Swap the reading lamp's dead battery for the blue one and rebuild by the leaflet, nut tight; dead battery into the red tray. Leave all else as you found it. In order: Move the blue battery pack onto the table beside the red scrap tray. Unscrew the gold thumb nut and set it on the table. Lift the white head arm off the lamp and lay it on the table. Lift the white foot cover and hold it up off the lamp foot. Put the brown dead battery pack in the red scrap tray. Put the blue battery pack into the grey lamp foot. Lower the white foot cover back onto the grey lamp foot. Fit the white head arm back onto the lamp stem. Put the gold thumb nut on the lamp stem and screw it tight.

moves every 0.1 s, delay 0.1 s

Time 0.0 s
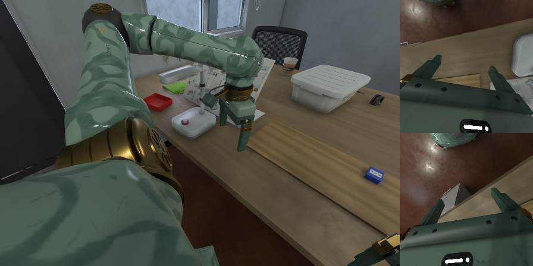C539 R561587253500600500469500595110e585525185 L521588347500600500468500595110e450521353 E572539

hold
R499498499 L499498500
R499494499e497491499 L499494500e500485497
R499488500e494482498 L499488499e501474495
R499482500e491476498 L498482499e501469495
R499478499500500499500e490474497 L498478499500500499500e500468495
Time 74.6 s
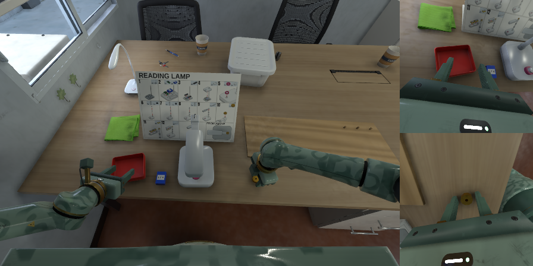C554 R554674312500600500518500402040e606587272 L429649313513564575598500482059e368574243 E500554

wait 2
R500484500
R499467500
R492453502501494500500
R484447505501486500504
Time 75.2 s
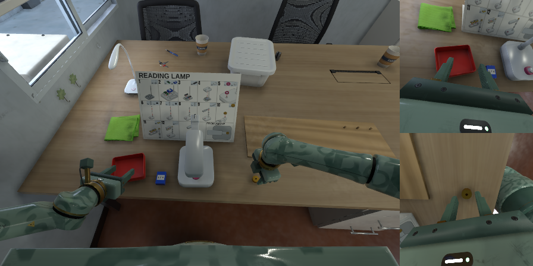C554 R554665312500600500518500402040e608584272 L429649313513564575598500482059e368574243 E500554

R476444507500479499500
R471444509500475499500
R469445509500473499500
R469445509500473499504
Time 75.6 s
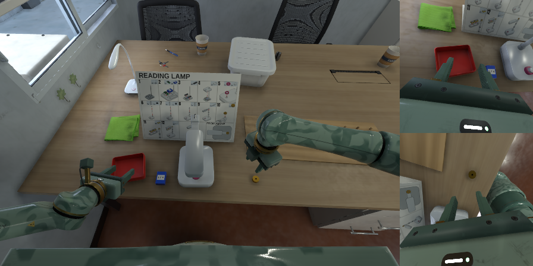C554 R544642315500600502547501412044e607577280 L429649313513564575598500482059e368574243 E500554

R469448509501473499500
R469451510501473499500
R469456510500473499500
R468459510500474499500
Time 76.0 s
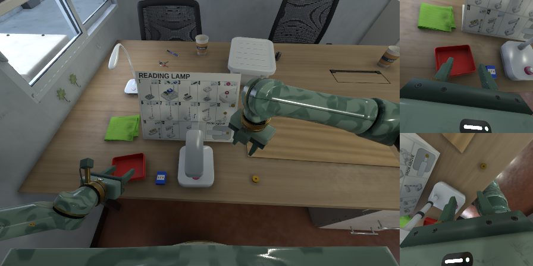C554 R531621319501600503577501436048e600567291 L429649313513564575598500482059e368574243 E500554

R462459512501475500500
R454459514501475500503
R448464516501475499500
R447471516501475499500
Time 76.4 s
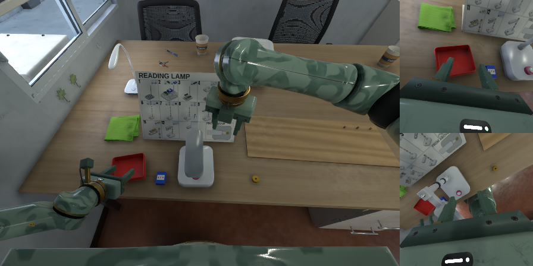C554 R514605325501600504595501469051e585558301 L429649313513564575598500482059e368574243 E500554

R454479515501477500500
R464487512501482500500
R478499509501489500500e475507501
R489507507
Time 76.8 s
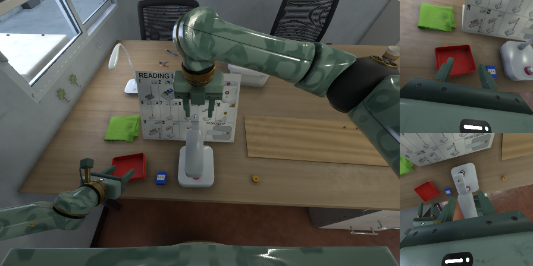C554 R496597331501600505600499498051e566552307 L429649313513564575598500482059e368575243 E500554

R496510504
R499507502
hold
hold
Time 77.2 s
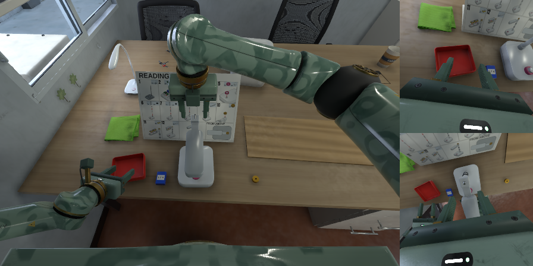C554 R495601332500600505600500500051e562556306 L429649313513564575598500482059e368575243 E500554

hold
hold
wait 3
R501509509500500500491
R501518517500500500489
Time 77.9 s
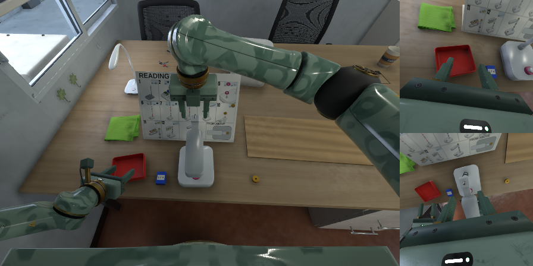C554 R495601333500600506600500500051e562556306 L429649313513564575598500482059e368575244 E500554

R500524516
R500524511
R500520505
R501515502
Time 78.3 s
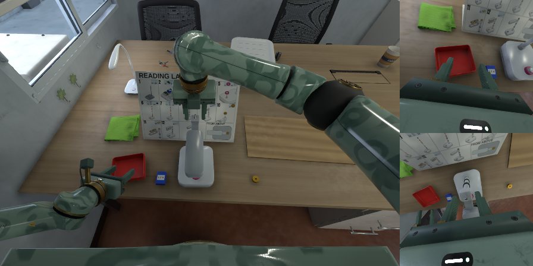C554 R495610338500600505600500500040e560562305 L429649313513564575598500482059e368575243 E500554

R500510500
R500507500
hold
hold
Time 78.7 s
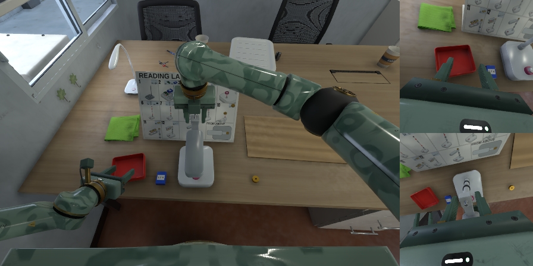C554 R495615339500600505600500500040e559566304 L429649313513564575598500482059e368575243 E500554

hold
R500499499500500500460
hold
hold
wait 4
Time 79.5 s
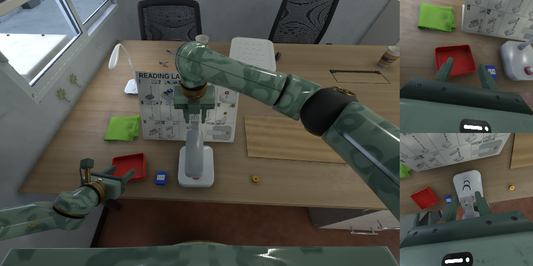C554 R495614339500600505600500500038e559566304 L429649313513564575598500482059e368575243 E500554

R501500500
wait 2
R501499500498500500500
R501498499496500500500
R500495499496500500500
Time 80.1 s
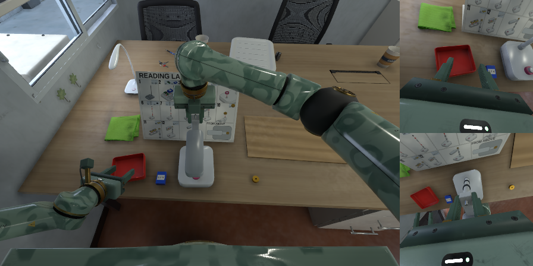C554 R495614339500600503600500499025e559566304 L429649313513564575598500482059e368575244 E500554

R500491499497500500500
R500485499
R500481499
R500479499499500500500
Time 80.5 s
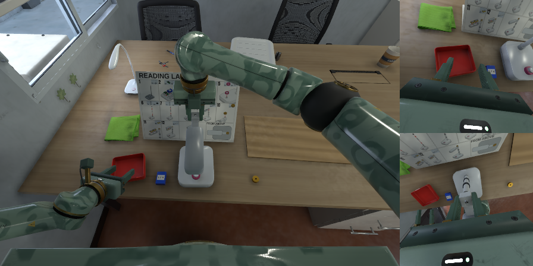C554 R495610339500600500600500499025e558563305 L429649313513564575598500482059e368575243 E500554

R500481499
R500486500
R500491499
hold
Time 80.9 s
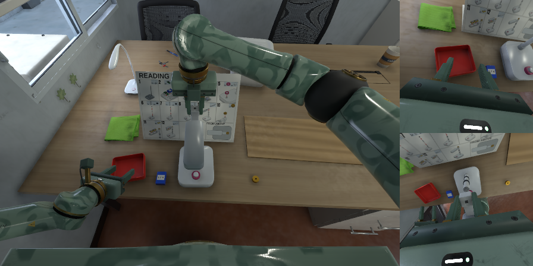C554 R495604339500600500600500499025e559558306 L429649313513564575598500482059e368575243 E500554

hold
hold
R500499500
hold
hold
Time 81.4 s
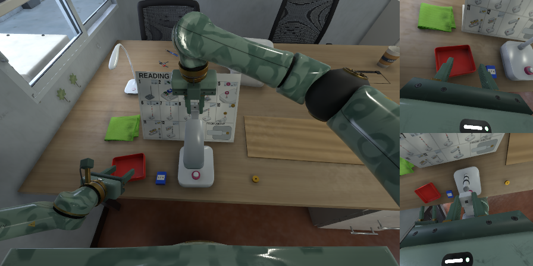C554 R495603339500600500600500499025e559558306 L429649313513564575598500482059e368575243 E500554

hold
R514500501
R528503504
R538513506
R540526507
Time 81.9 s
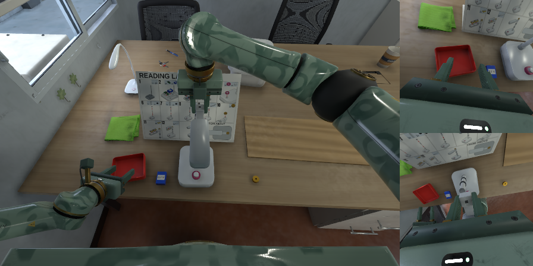C554 R500604339500600500600500500025e564558306 L429649313513564575598500482059e368575244 E500554

R539540507
R536549506
R529552504
R522552503
